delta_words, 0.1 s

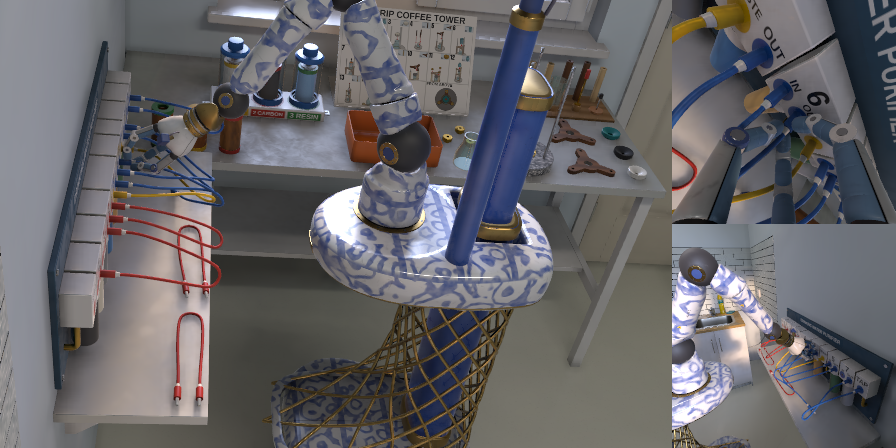R -274 1064 1576, -75 65 -9, -42 -38 82, 8, tips 0 -9 147, 16 10 145, -8 3 146. Base. Camera 1253, 9 59 80, 99 -14 0

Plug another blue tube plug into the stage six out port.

R right 1 down 2 tipright 1 close 1t500520489i478487488m524487482
